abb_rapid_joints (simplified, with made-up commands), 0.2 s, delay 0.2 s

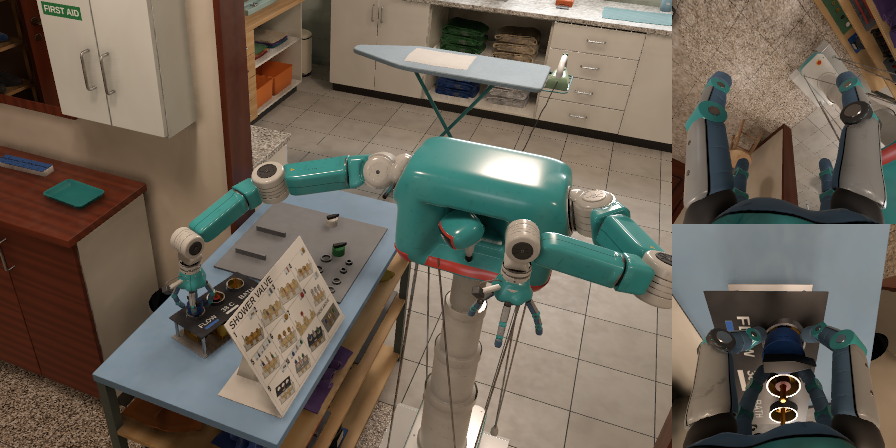R joints 24 77 -37 56 88 -73 129, 367 -702 120, -1 -1 -100, -86 -51 1, 52, tips 0 -33 123, 33 0 123, 0 32 123, -32 0 122. L joints 87 49 -59 110 -79 101 -10, 396 141 390, 0 0 -100, 0 -100 0, 126, tips 0 73 123, 73 0 123, 0 -73 123, -73 0 123. Torso joints 563. Base. Camera 1537 197 1348, -77 -31 -55, -39 92 2
T_ROB_R: MoveAbsJ [24.2,77.1,-36.8,55.8,87.8,-73.1,128.6], v10, fine, tool0;
T_ROB_R: g_MoveTo 51.9;
T_ROB_R: Set_thumb [0.0,-32.9,122.5];
T_ROB_R: Set_index [32.6,0.0,122.6];
T_ROB_R: Set_middle [0.0,32.4,122.5];
T_ROB_R: Set_ring [-32.5,0.0,122.5];
T_ROB_L: MoveAbsJ [87.3,48.9,-59.3,109.6,-78.7,101.4,-9.7], v10, fine, tool0;
T_ROB_L: g_MoveTo 126.1;
T_ROB_L: Set_thumb [0.0,72.7,123.1];
T_ROB_L: Set_index [72.8,0.0,123.1];
T_ROB_L: Set_middle [0.0,-72.8,123.1];
T_ROB_L: Set_ring [-72.7,0.0,123.1];
Set_torso [562.7];
Set_base [0.0,0.0,0.0];

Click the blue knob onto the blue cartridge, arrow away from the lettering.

T_ROB_R: MoveAbsJ [24.1,77.5,-36.3,56.4,87.9,-73.8,110.0], v30, fine, tool0;
T_ROB_R: g_MoveTo 57.4;
T_ROB_R: Set_thumb [0.0,-35.2,123.2];
T_ROB_R: Set_index [35.2,0.0,123.2];
T_ROB_R: Set_middle [0.0,35.6,123.5];
T_ROB_R: Set_ring [-35.2,0.0,122.9];
T_ROB_L: Set_ring [-72.8,0.0,123.1];
Set_base [0.1,0.0,0.0];
